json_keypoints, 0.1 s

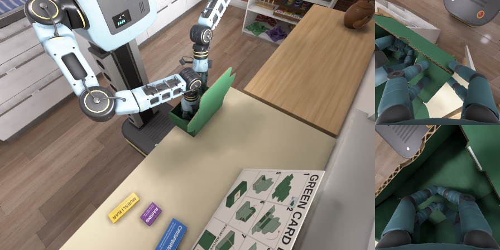R 414 -35 757, 1 0 -100, 65 76 0, 0, tips 19 -6 130, 19 6 130, -19 5 131, -19 -7 131. L 368 86 813, 20 -28 -94, -43 84 -34, 36, tips 19 27 131, 19 -24 130, -19 -26 131, -19 27 131. Base. Camera 718 -396 1443, -36 39 -85, 78 62 -5
{"right": {"points": [413.6, -34.8, 877.1, 407.8, -43.0, 757.1, 420.8, -27.8, 757.2], "thumb": [18.9, -6.4, 130.2], "index": [18.6, 6.0, 130.2], "middle": [-18.6, 5.1, 130.5], "ring": [-18.6, -7.3, 130.6]}, "left": {"points": [344.0, 119.6, 925.4, 356.2, 109.3, 803.3, 379.9, 62.8, 822.2], "thumb": [19.0, 27.4, 131.1], "index": [18.6, -24.4, 130.4], "middle": [-18.6, -25.5, 131.0], "ring": [-18.6, 27.4, 131.0]}, "base": [0.0, 0.0, 0.000]}

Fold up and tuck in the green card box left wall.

{"right": {"points": [414.2, -36.0, 865.9, 407.6, -43.9, 745.9, 420.6, -28.6, 745.8], "thumb": [19.0, -2.8, 129.0], "index": [18.6, 0.0, 128.0], "middle": [-18.6, -0.6, 128.1], "ring": [-18.6, 0.6, 128.2]}, "left": {"points": [358.0, 104.2, 919.7, 358.5, 110.6, 796.2, 384.9, 58.3, 808.0], "thumb": [19.0, 28.5, 131.1], "index": [18.6, -27.6, 131.4], "middle": [-18.6, -27.5, 131.0], "ring": [-18.6, 28.4, 131.0]}}
